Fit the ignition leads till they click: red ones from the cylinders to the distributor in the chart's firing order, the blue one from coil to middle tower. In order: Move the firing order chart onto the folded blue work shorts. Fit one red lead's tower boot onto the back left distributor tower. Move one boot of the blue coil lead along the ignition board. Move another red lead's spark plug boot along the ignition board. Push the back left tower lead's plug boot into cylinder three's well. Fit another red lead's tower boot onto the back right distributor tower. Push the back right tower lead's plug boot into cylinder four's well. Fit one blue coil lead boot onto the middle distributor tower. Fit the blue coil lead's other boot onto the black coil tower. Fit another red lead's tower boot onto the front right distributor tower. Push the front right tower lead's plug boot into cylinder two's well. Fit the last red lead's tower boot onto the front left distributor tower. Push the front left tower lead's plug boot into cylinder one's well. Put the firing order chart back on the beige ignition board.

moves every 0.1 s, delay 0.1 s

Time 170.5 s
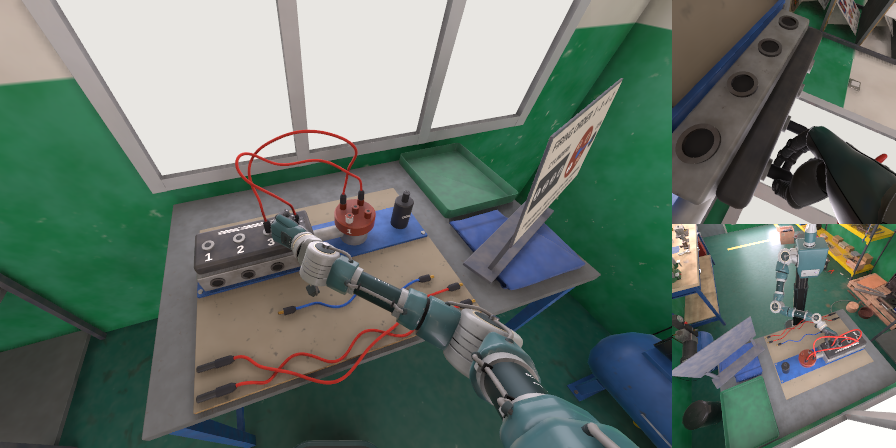C548 R471635373513533594401500514012t513531625i525558625m508558625r489543556l478541551e561619286

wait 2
Rt502517495i498492497m499493497
R500501499t501500500i500499500m500499500
Rt500499500i500501500m500501500
Rt500499500i500502500m500501500
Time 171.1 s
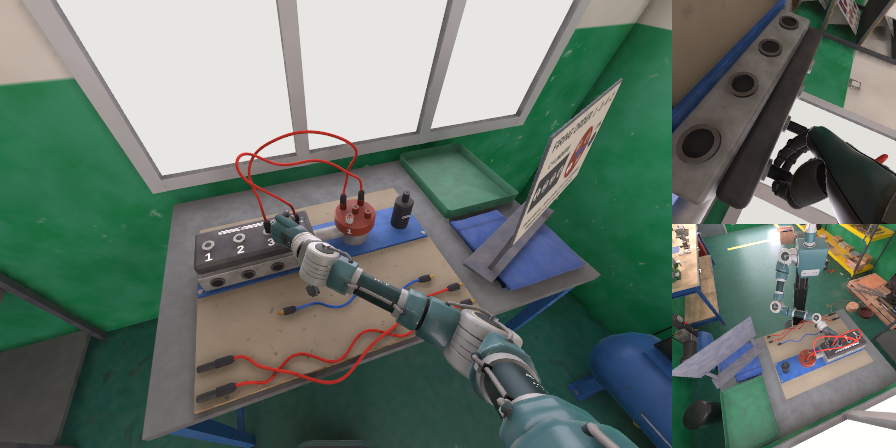C548 R471635373513533594401500514015t513529625i525559626m508559625r489543556l478541551e561619286

Rt500499500i500502500m500502500
Rt500498500i500502500m500502500
Rt501494499i500509499m500509499r500498503l500499502
Ri500511499m499509500r500499504l501497503
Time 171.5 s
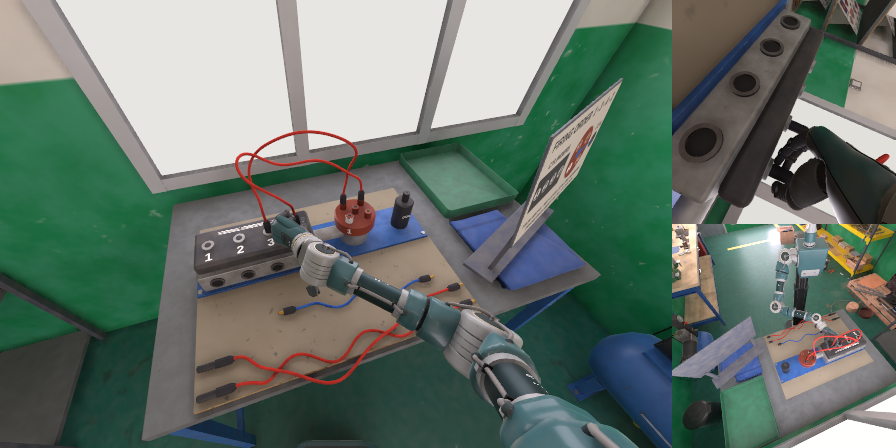C548 R471635373513533594401500514020t513527625i525562626m508562625r489543557l478541552e561619285

Rt502497500i499508500r500499504l501498505
Ri499502500
Rr501498504l501500503
R499499498i500499500r500499505
